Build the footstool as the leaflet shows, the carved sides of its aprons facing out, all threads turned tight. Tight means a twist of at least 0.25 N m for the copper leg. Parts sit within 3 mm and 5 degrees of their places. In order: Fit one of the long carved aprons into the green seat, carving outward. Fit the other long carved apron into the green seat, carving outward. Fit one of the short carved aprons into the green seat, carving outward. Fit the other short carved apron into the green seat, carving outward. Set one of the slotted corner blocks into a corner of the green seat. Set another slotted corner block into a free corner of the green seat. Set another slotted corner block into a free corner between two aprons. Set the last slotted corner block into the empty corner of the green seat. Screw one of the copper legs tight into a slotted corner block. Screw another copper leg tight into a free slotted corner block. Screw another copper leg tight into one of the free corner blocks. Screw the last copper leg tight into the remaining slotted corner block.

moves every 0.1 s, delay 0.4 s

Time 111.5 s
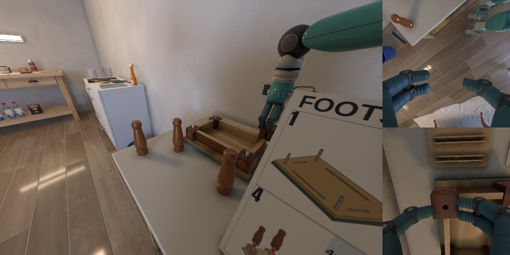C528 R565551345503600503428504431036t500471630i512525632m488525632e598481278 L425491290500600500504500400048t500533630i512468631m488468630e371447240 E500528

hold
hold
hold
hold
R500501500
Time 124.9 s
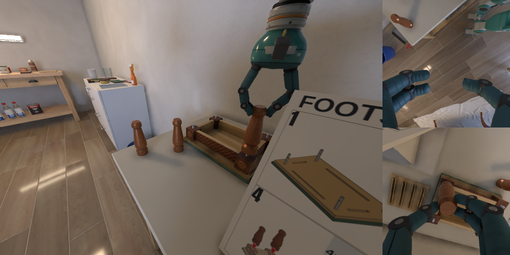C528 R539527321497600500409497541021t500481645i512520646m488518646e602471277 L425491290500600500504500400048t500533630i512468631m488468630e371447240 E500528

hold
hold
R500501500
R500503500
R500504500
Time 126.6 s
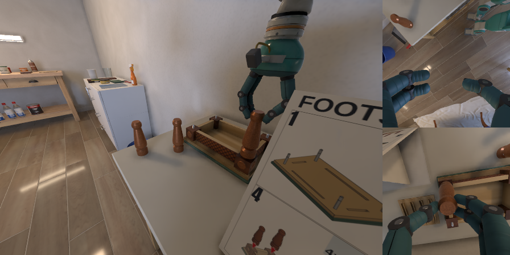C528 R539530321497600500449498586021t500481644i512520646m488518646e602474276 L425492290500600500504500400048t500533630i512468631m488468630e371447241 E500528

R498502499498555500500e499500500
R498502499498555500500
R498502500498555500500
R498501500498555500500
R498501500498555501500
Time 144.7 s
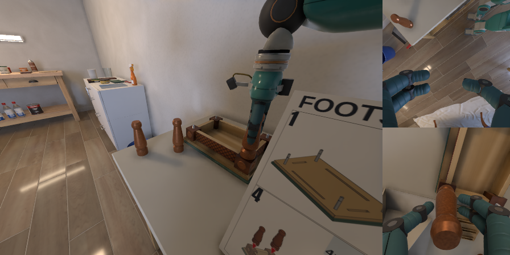C528 R538543321500600500541500591040t500471645i512528646m488528647e599480277 L425492290500600500504500400048t500533630i512468631m488468630e371447240 E500528

R500500500499445500500
R500500500499444500500
R500500500500448500500e500495500
R500500500500467500500
hold
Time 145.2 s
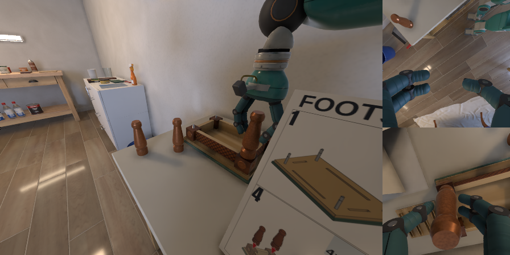C528 R538542321500600500443500582040t500471645i512528646m488528647e600478277 L425491290500600500504500400048t500533630i512468631m488468630e371447240 E500528

hold
hold
R500500500t500503500i500496500m500496500
Rt500504500m500495500
Ri500496500m500495500
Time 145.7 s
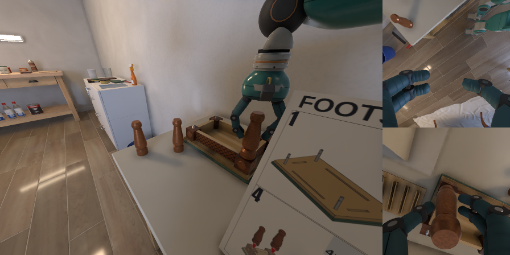C528 R538543321501600500406500535040t500471645i512528646m488528647e599477277 L425492290500600500504500400048t500533630i512468631m488468630e371447240 E500528

Rt500504500i500496500m500495500
Rt500499500i500496500m500495500
R500500500500501500500i500496500m500499500
Rt500501500i500501500m500499499
R500500500500503500500t500514497i500492498m500490497
R500500500500512500500t500525491i500483494m500481493
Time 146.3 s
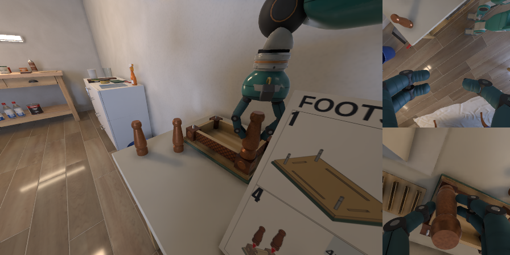C528 R538543321501600500407501536031t500474645i512523646m488523647e599477277 L425491290500600500504500400048t500533630i512468631m488468630e371447240 E500528

R500500500500524500500
R500500500500538500500i500482494m500481494
R500500500501549500500t500522491m500481493
R500500500501554500500e501501499
R500500500501554500500
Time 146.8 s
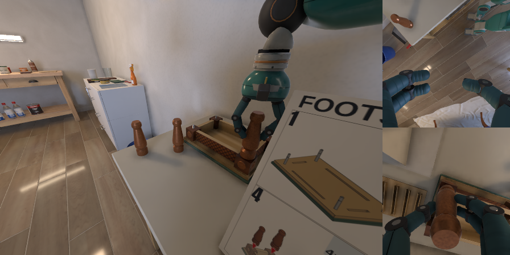C528 R538543321501600500412501548027t500476645i512521646m488521646e599477277 L425491290500600500504500400048t500533630i512468631m488468630e371447240 E500528

R500500500500554500500
R500500500500555500500
R500500500501555500500
R500500500501555500500e501501500
R500500500501555500500
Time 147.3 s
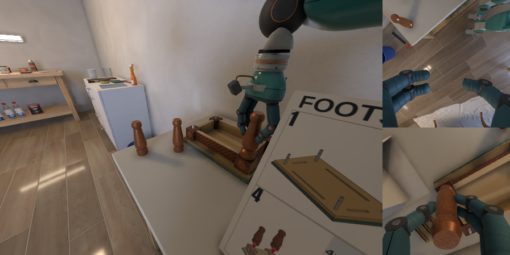C528 R538543321500600500483500599027t500476645i512521646m488520646e600479277 L425491290500600500504500400048t500533630i512468631m488468630e371447240 E500528

R500500500500555500500
R500500500500555500500
R500500500501555500500
R500500500501554499500e499502500
R500500500500550499500
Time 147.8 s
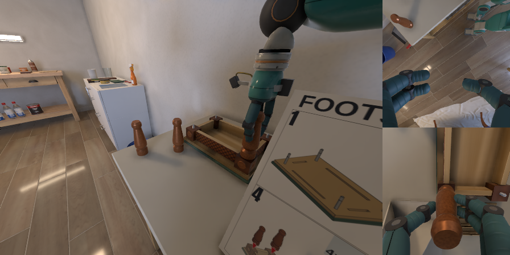C528 R538543321500600500575500566027t500477645i512521646m488520646e600480277 L425491290500600500504500400048t500533630i512468631m488468630e371447241 E500528

R500500500500533500500
hold
R500500500500502500500
Rt500524490i500481493m500480493
Rt500519493i500485495m500484495
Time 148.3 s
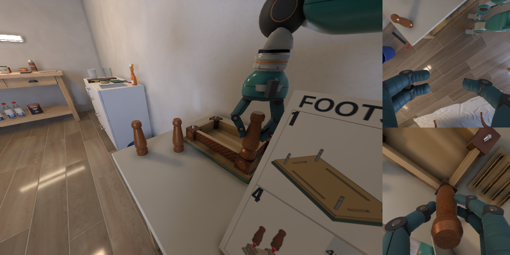C528 R538543321500600500597500477027t500477645i512521646m488520646e599483277 L425491290500600500504500400048t500533630i512468631m488468630e371447240 E500528

Rt500507498i500495498m500494498
R500500500500498500500t500499500i500501500m500501500
R500500500500490500500t500498500i500502500m500502500
R500501500500479500500t500497500i500503500m500503500
R500501500500464500500t500497500i500503500m500503500
R500500500500452500500t500497500m500503500e500494501
R500499500499446500500t500499500i500503500m500504500
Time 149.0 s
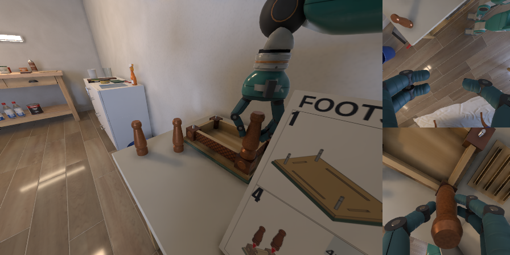C528 R538543321500600500597500474029t500475645i512522646m488522647e600483277 L425491290500600500504500400048t500533630i512468631m488468630e371447240 E500528

R501499500499444500500
R501500500500444500500i500502500
R500500501500445500500
R500500501499445500500e499494501
R500500500499444500500t500499500
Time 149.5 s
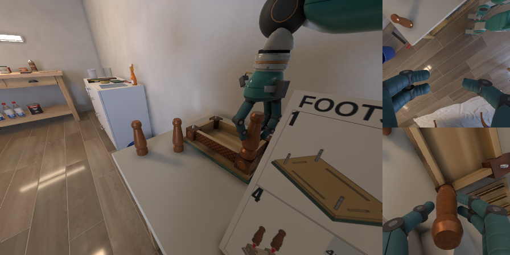C528 R538543321500600500591500542037t500471645i512526647m488526647e600481277 L425491290500600500504500400048t500533630i512468631m488468630e371447240 E500528

R500500500500445500500
R500501500500445500500
R500500500499445500500
R500500500499444500500e500494501
R500500500499444500500
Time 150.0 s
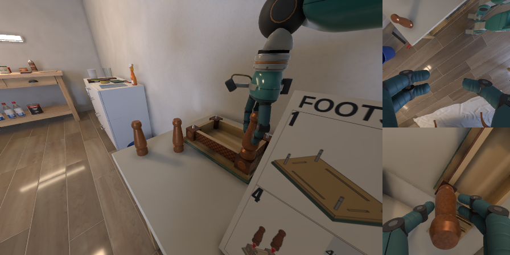C528 R539543321500600500511500599039t500471645i512528647m488528647e599479277 L425491290500600500504500400048t500533630i512468631m488468630e371447240 E500528

R500500500500448500500
R500500500500467500500
hold
hold
hold
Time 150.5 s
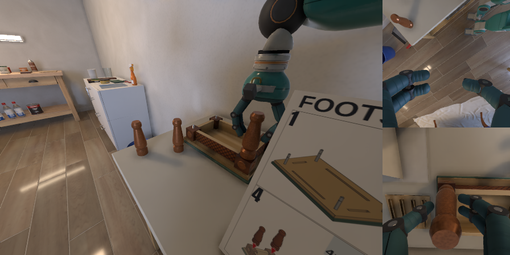C528 R539543321500600500421500561040t500471645i512528647m488528647e599477277 L425492290500600500504500400048t500533630i512468631m488468630e371447240 E500528

Rt500504500i500495500m500495500
hold
Rt500504500i500495500m500495500
Rt500504500i500495500m500495500
Rt500499500i500499500m500495500
R500500500500501500500m500494500
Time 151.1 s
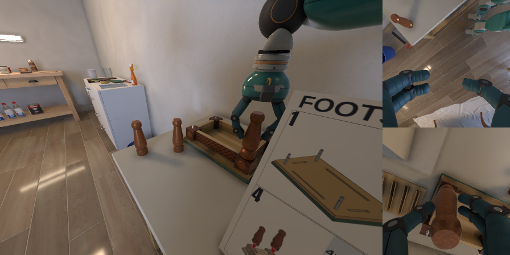C528 R539543321500600500407500536038t500471645i512527647m488527647e600477277 L425491290500600500504500400048t500533630i512468631m488468630e371447240 E500528

Rt500512496i500490497m500492497
R501500500500503500500t500524491i500482493m500483493
R501500500500512500500t500524491i500482494m500482493
R500500500500524500500i500482494m500482493
R500500500500538500500
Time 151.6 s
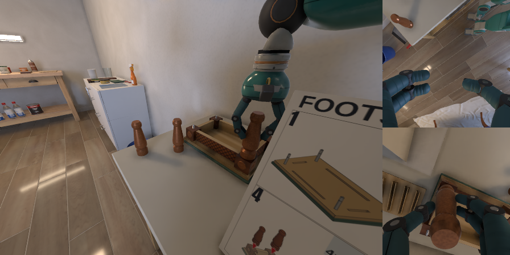C528 R538543321500600500407500536031t500473645i512523647m488521647e600477277 L425491290500600500504500400048t500533630i512468631m488468630e371447240 E500528

R500500500500549500500e500500500
R500500500501554500500
R500500500501555500500
R500500500501555500500
R500500501500555500500
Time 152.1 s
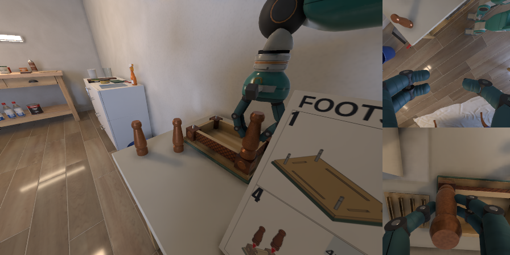C528 R539543321500600500431500572027t500476645i512521646m488520646e600478277 L425491290500600500504500400048t500533630i512468631m488468630e371447240 E500528

R500500501500555500500e499501500
R500500501501555500500t500524491i500481493m500481493
R500500501501554500500t500527489i500479492m500479492
R500500501501554500500t500530486i500477490m500477490
R500500501501555500500t500531485i500475490m500476489
